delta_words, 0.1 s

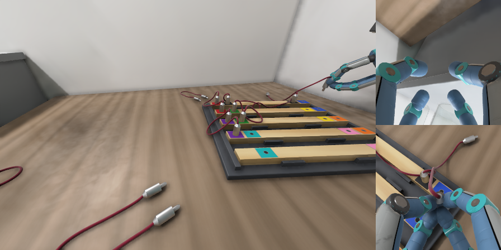R 419 101 392, -52 66 54, 82 55 12, 0, tips 0 -11 121, 14 0 123, 0 3 118, -5 0 119. L -479 -13 272, -26 82 51, 21 56 -80, 34, tips 0 24 123, 24 0 123, 0 -24 123, -24 0 123. Base. Head -3 32. Camera 199, 0 52 85, 100 0 0

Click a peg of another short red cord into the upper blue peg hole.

R right 0 tipaway 0 close 1t500533469i455500447m500465457r535500457 L right 0 open 1t500500500i500500500m500500500r499500501 B500500500
